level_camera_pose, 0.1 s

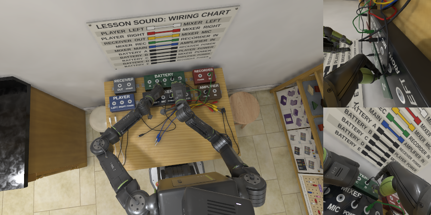R 67 997 338, -8 87 48, -12 -49 87, 6, tips 15 32 124, 16 62 126, 6 44 74, -10 40 66, -21 39 60. L -41 1083 372, -21 62 76, -96 3 -29, 0, tips 9 -43 125, 18 -47 124, 6 -44 65, -10 -42 58, -21 -41 52. Base. Camera 1965, 0 98 21, 100 0 0
R517749334492587548488451587006t500500500i500500500m500500500r500500500l500500500 L490771343479562576404503471000t500500500i500500500m500500500r500500500l500500500 B500500500

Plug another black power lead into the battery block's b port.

L490771345t506491498i501506498
